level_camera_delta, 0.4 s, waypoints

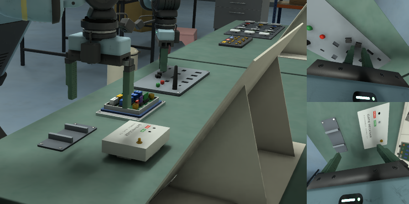R -92 298 959, 1 100 0, 92 -1 -38, 109. L 48 374 1560, 0 100 0, -8 0 100, 22. Base. Camera 412, 1 30 95, 100 -5 0

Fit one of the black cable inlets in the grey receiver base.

R500500500 L500516500500500500500 B500500500
